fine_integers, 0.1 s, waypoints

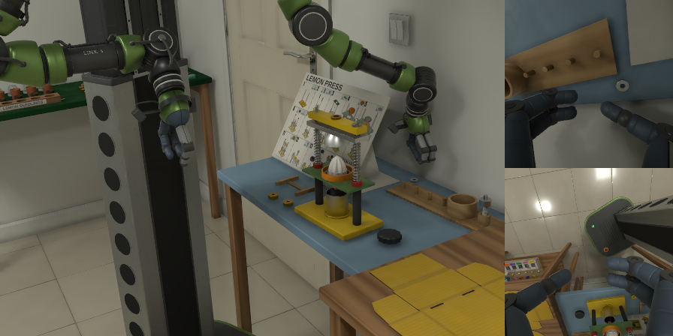R 181 -160 280, 0 0 -100, -91 43 0, 42, tips 0 -30 130, 12 29 131, -12 29 131. L 395 551 78, 21 -7 -98, -74 65 -20, 27, tips 0 23 127, 12 -22 129, -12 -22 130. Base. Camera 1088 -971 732, -61 70 -37, 77 64 -7
18109,-15988,28049,16834,-26512,26,4180,0,-2995,12977,1152,2893,13103,-1151,2899,13091,39508,55059,7776,-12371,27046,-2239,2735,0,2284,12750,1152,-2155,12940,-1151,-2166,12958,0,0,0

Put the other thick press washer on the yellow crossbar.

18071,-16008,28057,16840,-26521,25,4179,0,-3001,12970,1152,2904,13094,-1151,2910,13082,37373,57695,9463,-14639,26711,-516,3378,0,2608,12920,1151,-2486,13075,-1151,-2488,13096,-2,9,-5
